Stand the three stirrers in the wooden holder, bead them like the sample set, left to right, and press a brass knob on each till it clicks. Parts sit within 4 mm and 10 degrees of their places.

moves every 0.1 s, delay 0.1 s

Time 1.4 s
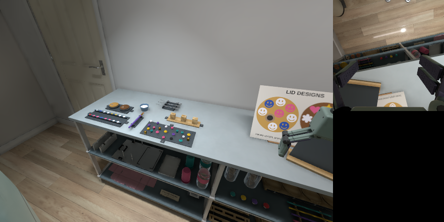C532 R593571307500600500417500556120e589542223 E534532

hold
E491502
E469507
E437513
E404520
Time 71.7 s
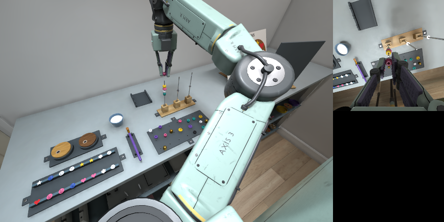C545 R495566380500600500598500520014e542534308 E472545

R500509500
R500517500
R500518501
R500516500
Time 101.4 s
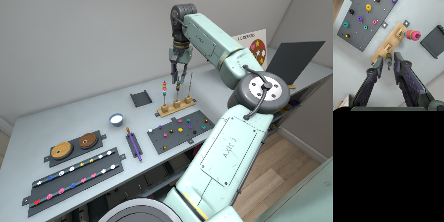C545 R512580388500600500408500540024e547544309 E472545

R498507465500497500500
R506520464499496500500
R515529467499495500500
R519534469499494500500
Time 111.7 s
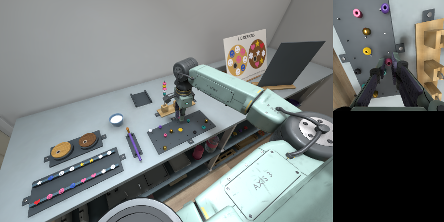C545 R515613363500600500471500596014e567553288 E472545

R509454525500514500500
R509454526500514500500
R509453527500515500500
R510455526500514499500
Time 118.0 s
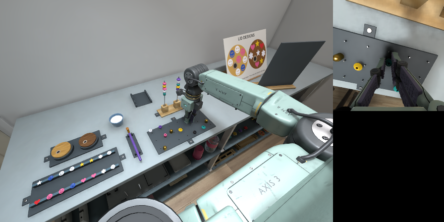C545 R525621362500600500573500568012e569550283 E472545

hold
R500493500
R500482501
R501469507
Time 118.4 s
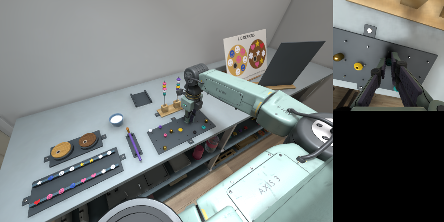C545 R525620362500600500573500568011e569549283 E472545

R502459515499501500500
R502455521
R502453525500501500500
R502454525
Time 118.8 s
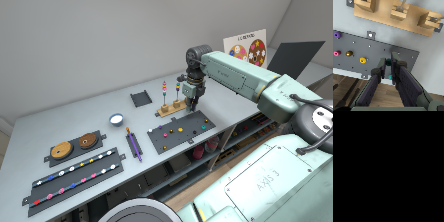C545 R526603368500600500573500568011e565543286 E472545

R502454526500501499500e482491521
R502454527500501499500e480496526
R502457527500501500500e477493525
R502458531501501500500e471489527
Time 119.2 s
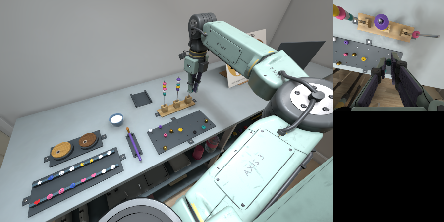C545 R527583379500600500574500567011e557538295 E472545

R503464535501501499500
R503474536500501499500
R503487531
R502495521501501499500
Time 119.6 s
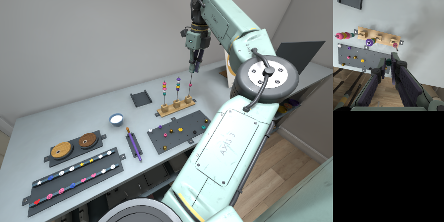C545 R528567393499600499575501566011e542535309 E472545

R502500509
hold
hold
R500500500
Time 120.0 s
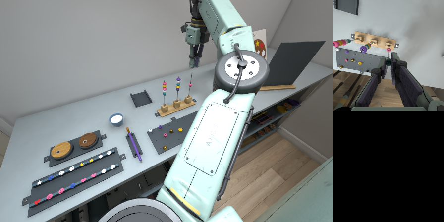C545 R528566399500600500576500565011e536535314 E472545

R500504500
R500511500
R501516501
R500515501
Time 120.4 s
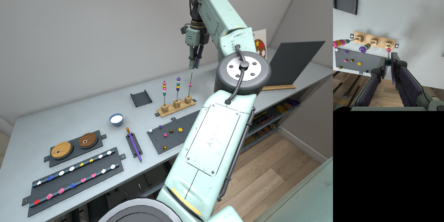C545 R528568398500600500576500565011e537536313 E472545

R500514500
R500515499
R500521500
R500528500
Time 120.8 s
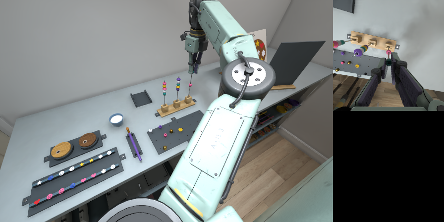C545 R528575399500600500576500565011e540539312 E472545

R500530500
R500525500
R500517500
hold
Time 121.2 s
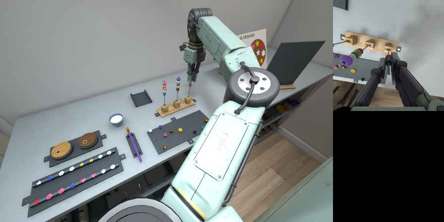C545 R528586399500600500576500565011e544544312 E472545

R500501500
hold
hold
R500500500500500500511
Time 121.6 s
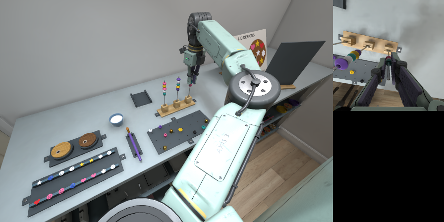C545 R528588399500600500576500565011e545544311 E472545

hold
hold
hold
hold
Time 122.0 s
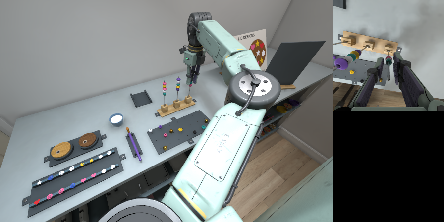C545 R528588399500600500576500565022e545544311 E472545

hold
R502494497
R507485492
R510480481
R510484467
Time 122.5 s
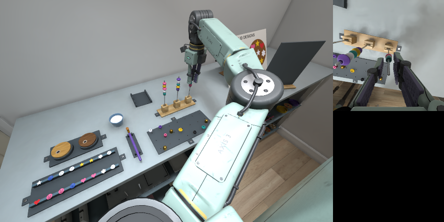C545 R530585397500600500576500565022e546543310 E472545

R499497460
R480512463500501500500
R465522466
R459526468499501500500
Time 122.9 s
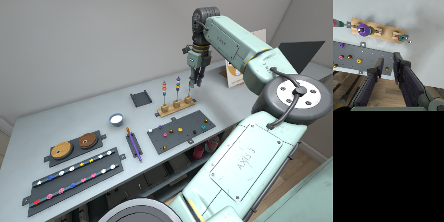C545 R528583382500600501576499565022e556540297 E472545

R460525469499501501500
R460526469499501501500
R460526469499501501500
R461526470499501501500
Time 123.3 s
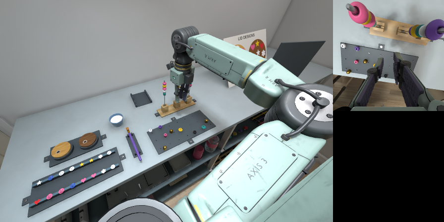C545 R511594368501600501577499563022e560541292 E472545

R461528470499501501500
R462530471499501501500
R470530477
R482529486
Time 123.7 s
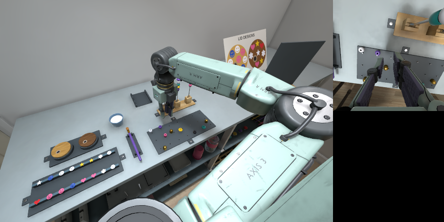C545 R495606356501600500578499562022e561543293 E472545

R493520495
R498509498
hold
R500500500
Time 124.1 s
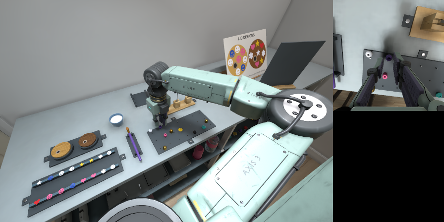C545 R490615352500600500578500562022e560546295 E472545

hold
R500503501500501500500
R500508501500502500500
R500512501500502500500
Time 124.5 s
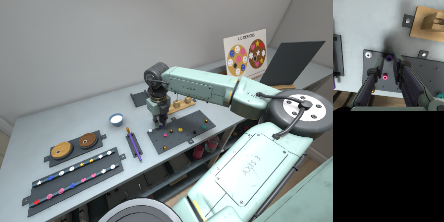C545 R490616352500600500579500561022e560546295 E472545

R500513501
R501509500
R500505500
R500501500
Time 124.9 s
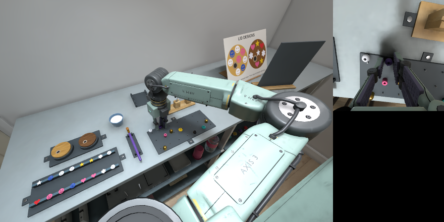C545 R490620352500600500580500560022e561548296 E472545

hold
hold
R500500500500500500489
hold
hold
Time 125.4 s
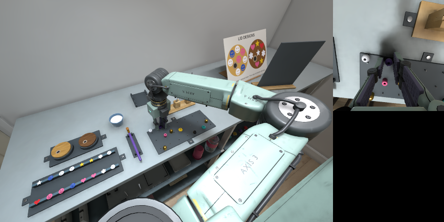C545 R490621352500600500580500560020e561548296 E472545

hold
R500500500500500500494
hold
R501494500
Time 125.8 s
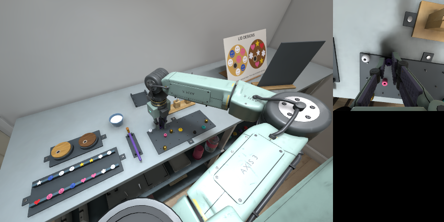C545 R490621352500600500580500560014e561548296 E472545

R501482501
R505471506
R511462514
R515459519500499500500
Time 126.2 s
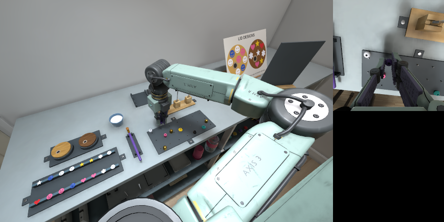C545 R492611354500600500580500560014e560545295 E472545

R518457522
R519457523500499500500e497500505
R518457523e495502508
R519458523500499499500e491494508
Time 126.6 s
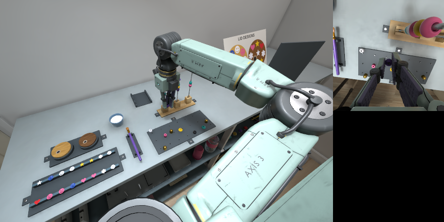C545 R499593363499600500579501561014e559541295 E472545

R519459522500499499500
R520460524500499499500
R522464527500499499500
R524469531
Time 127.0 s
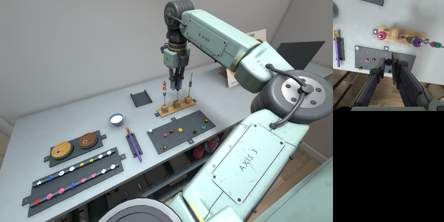C545 R508575374500600500578501562014e554537298 E472545

R528476535501499499500
R530487536501499499500
R532495539501499499500e476499521
R528500534501499499500e476500520
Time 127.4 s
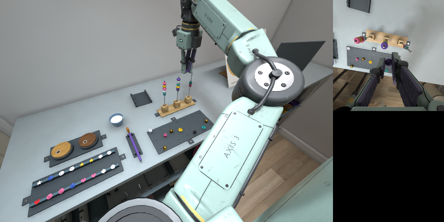C545 R520566389499600499577501564014e545535306 E472545

R522501527
R513501517
R506501507
hold
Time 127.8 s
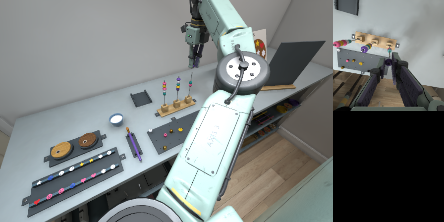C545 R528566398499600500577501564014e536536314 E472545

hold
hold
R500509501
R501517501
